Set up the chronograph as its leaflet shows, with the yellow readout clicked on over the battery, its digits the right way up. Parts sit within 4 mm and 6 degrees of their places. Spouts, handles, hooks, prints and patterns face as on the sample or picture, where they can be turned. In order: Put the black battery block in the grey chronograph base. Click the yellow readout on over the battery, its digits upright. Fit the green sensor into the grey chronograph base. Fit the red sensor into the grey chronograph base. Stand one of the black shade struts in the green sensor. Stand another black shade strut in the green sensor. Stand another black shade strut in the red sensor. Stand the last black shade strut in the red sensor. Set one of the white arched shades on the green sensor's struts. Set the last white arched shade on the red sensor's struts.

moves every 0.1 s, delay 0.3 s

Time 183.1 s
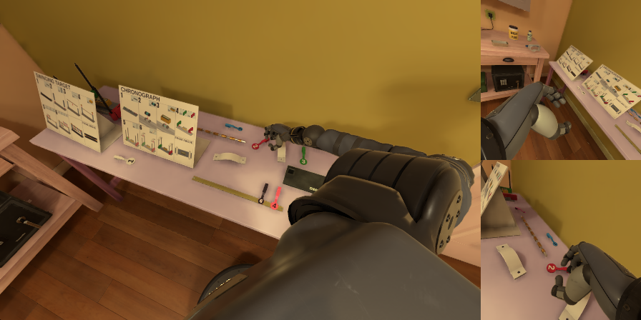C554 R528658388460591505470481593011t518528607i518566608m506544574r490540566l479539559e603592305 L372610255547558567582499442038t515480624i524427626m506427625r490460566l479461559e390536149 E460554

R541510508497515492500
R541509507496516492500
R541508506495516492500
R542508505495515491500
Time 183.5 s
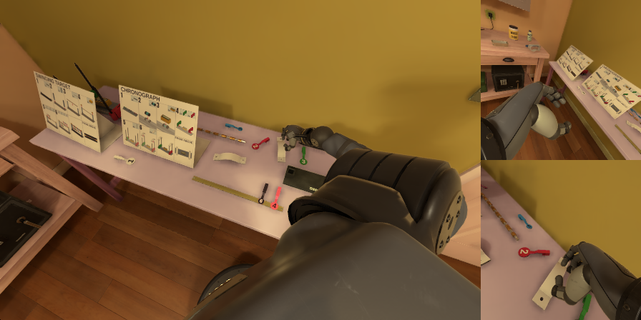C554 R547664392474596508491489599011t518528607i518566608m506544574r490540566l479539559e601600297 L372610255547558567582499443038t515480624i524427626m506427625r490460566l479461559e390536149 E460554

R543508504495515492500
R540507503496515493500
R536506503496513493500
R528506502496509494500
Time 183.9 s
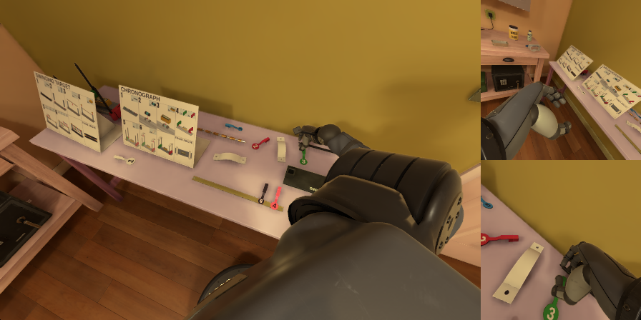C554 R566668395487599506514496599011t518528607i518566608m506544574r490540566l479539559e599604295 L372610255547558567582499442038t515480624i524427626m506427625r490460566l479461559e391536149 E460554

R518504502498506496500
R509503501499504498500
R504503501
hold
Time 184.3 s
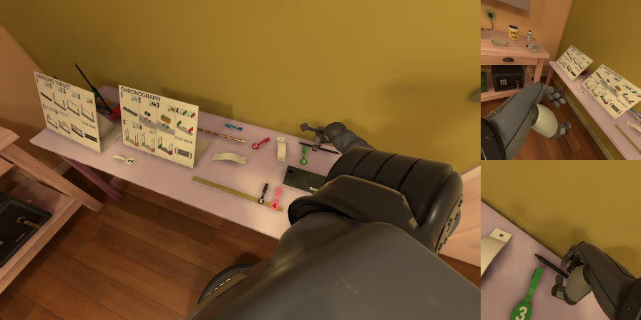C554 R583671396498600501533500594011t518528607i518566608m506544574r490540566l479539559e597605296 L372610255547558567582499442038t515480624i524427626m506427625r490460566l479461559e390536149 E460554

hold
hold
hold
R497503503500500499500
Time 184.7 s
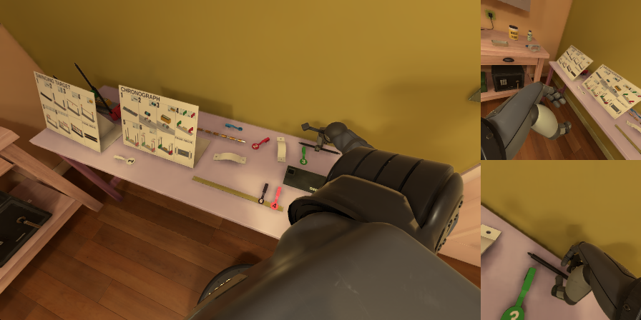C554 R585672396499600500536500593011t518528607i518566608m506544574r490540566l479539559e597605297 L372610255547558567582499442038t515480624i524427626m506427625r490460566l479461559e390536149 E460554

R495508506
R495513507
R496516506500500499500e492505509
R497515502
R499511500t500504500i500496500
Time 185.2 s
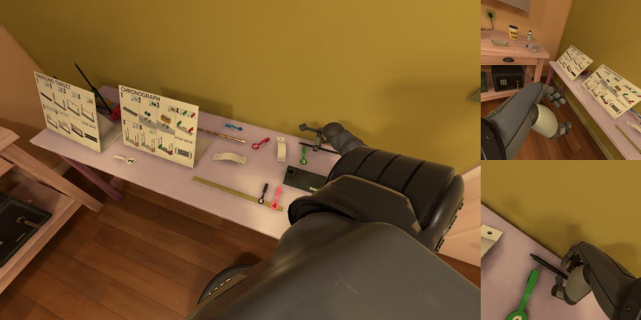C554 R584675398500600500536500593011t518528607i518566608m506544574r490540566l479539559e595606298 L372610255547558567582499443038t515480624i524427626m506427625r490460566l479461559e390536149 E460554

R500507500t500505500i501495500
R500503500i501495500
Ri501495500
Rt500501500i500495500
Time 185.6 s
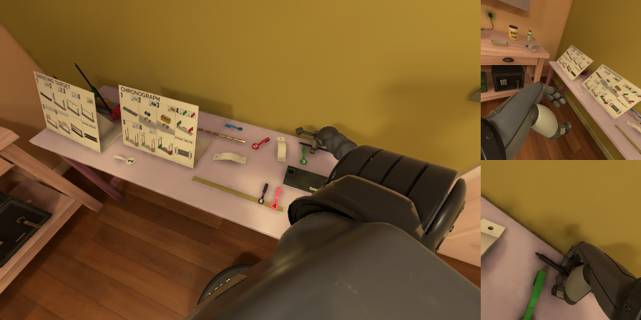C554 R583681399501600500536500593009t518530607i518564608m506544574r490540566l479539559e592608301 L372610255547558567582499442038t515480624i524427626m506427625r490460566l479461559e390536149 E460554

Rt500501500i500495500
Rt500502500i500495500
Rt500503500i499500500
Rt500500499i500499499
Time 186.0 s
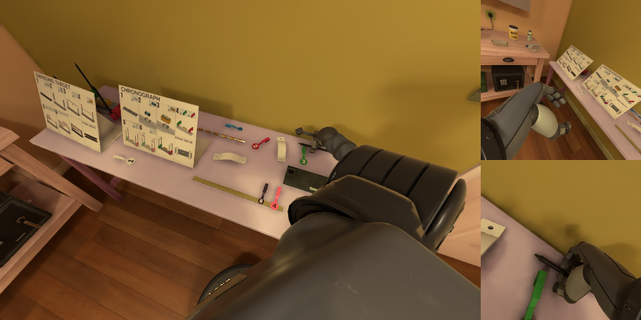C554 R583681399501600500536499593002t518534607i519558608m506544574r490540566l479539559e592609301 L372610255547558567582499442038t515480624i524427626m506427625r490460566l479461559e391536149 E460554

R500498500t501502498i501497498m500500498r500501498l500500499
R500493500t500503498i501495498m500500497r500500497l501500497
R500488501t500504498i501495498m500500497r500500497
R500486500t500504498m500500497r500500497l501501497
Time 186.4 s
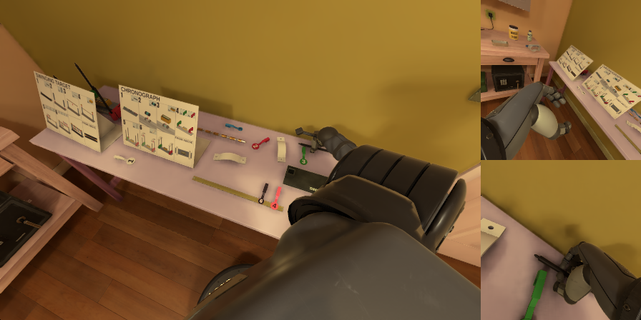C554 R583681399501600500536499593001t518534607i518557608m506544574r490540566l479539559e592609301 L372610255547558567582499442038t515480624i524427626m506427625r490460566l479461559e391536149 E460554

R500489500t500505498m500500497r500500497
R500494500m500500497r500500497l500500498
Rm500500497r500500497l500500498
hold
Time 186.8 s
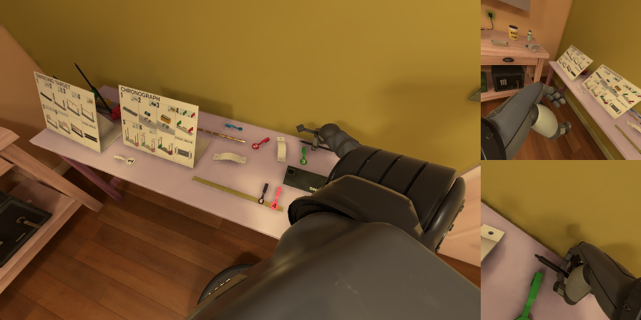C554 R583676399501600500536499593000t518535606i519555607m506544570r490540562l479540556e594607300 L372610255547558567582499442038t515480624i524427626m506427625r490460566l479461559e390536149 E460554

Rt501504498m500500497r500501497l500501498
hold
Rm500500497l500501498
hold
R500499500m500501498r499501499l500501499
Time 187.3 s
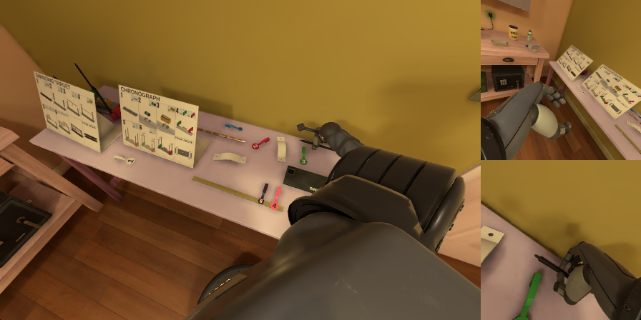C554 R583675399501600500536500593000t517535606i519556608m506544566r490540559l479540553e594606300 L372610255547558567582499442038t515480624i524427626m506427625r490460566l479461559e390536149 E460554

R499491499502499500500
R497482497504498501500
R493474494508496502500r500502499
R489469492512494503500
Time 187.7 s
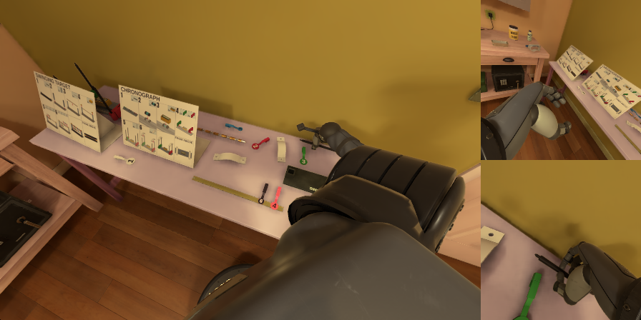C554 R583675399501600500536499593000t518535606i519556608m506544563r490541557l478541551e594606300 L372610255547558567582499442038t515480624i524427626m506427625r490460566l479461559e390536149 E460554

R485465491513492505500
R482464491513491506500
R478463491513490507500e510492476
R476462492512490508500e510490481
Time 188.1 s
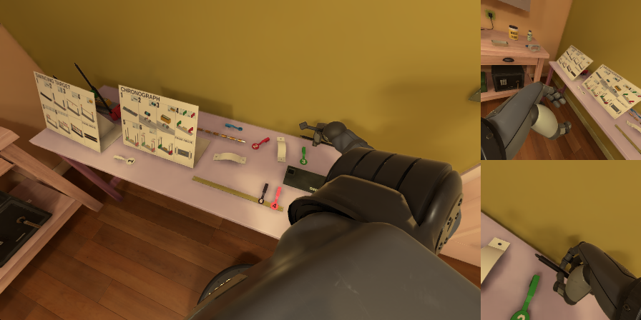C554 R579664397498599512530489595000t518535606i519556608m506545563r490543556l478542551e598605292 L372610255547558567582499442038t515480624i524427626m506427625r490460566l479461559e390536149 E460554

R474461494509491510500e510489489
R472461496507492511500e509488496
R470461499504492511500e508487503
R469463501502493512500e507487509
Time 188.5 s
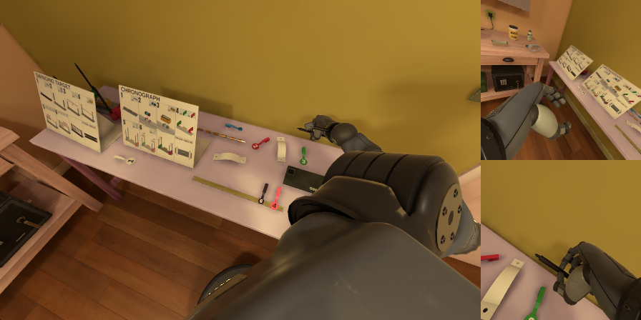C554 R570647394485594530518473595000t518535606i519556608m506545563r490543556l478542551e603602282 L372610255547558567582499442038t515480624i524427626m506427625r490460566l479461559e390536149 E460554

R469464502500495513500e506488513
R469464504498496513500
R468464506496497514500
R467465508494499515500
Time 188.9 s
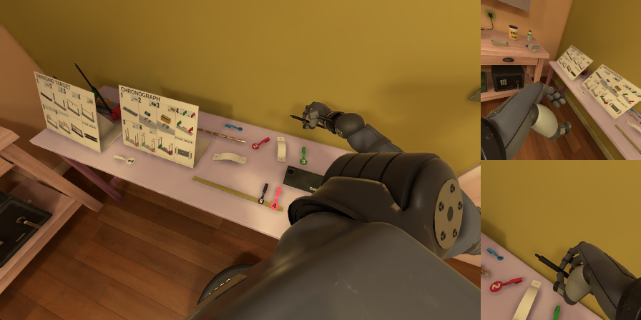C554 R554628393463587533512469594000t518535606i519556608m506545563r490543556l478542551e607596283 L372610255547558567582499442038t515480624i524427626m506427625r490460566l479461559e390536149 E460554

R467467509493500515500
R468469510492501515500
R471474511492501513500e495493530
R476478510493502511500e495492526
